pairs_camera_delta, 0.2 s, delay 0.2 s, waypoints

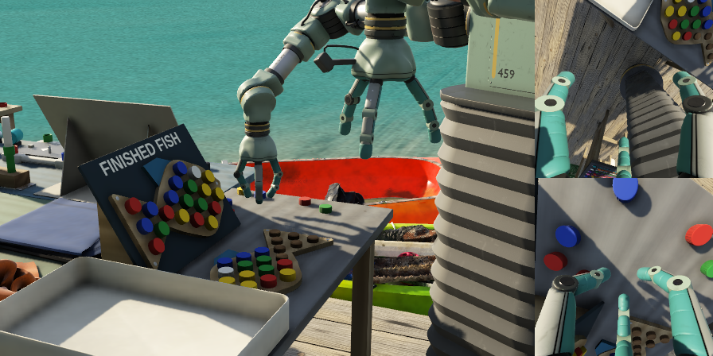R -20 39 1730, 2 96 29, 87 12 -47, 45, tips 0 -30 147, 26 15 147, -27 16 147. L 172 -62 1071, 1 95 30, -58 -23 78, 142, tips 0 82 147, 71 -41 147, -71 -41 147. Base. Camera 601, -1 -95 -30

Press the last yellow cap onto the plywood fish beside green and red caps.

R: position x=-30 y=-23 z=+108 rotation rx=+0.4 ry=+13.6 rz=+4.8 grip=-1 thumb thumb_x=+0 thumb_y=+1 thumb_z=-1 index index_x=+1 index_y=+1 index_z=-1 middle middle_x=+0 middle_y=+0 middle_z=+0 | L: position x=+0 y=+0 z=-1 rotation rx=+0.0 ry=+0.0 rz=+0.1 | base forward=+0 left=+0 turn_left=+0.0
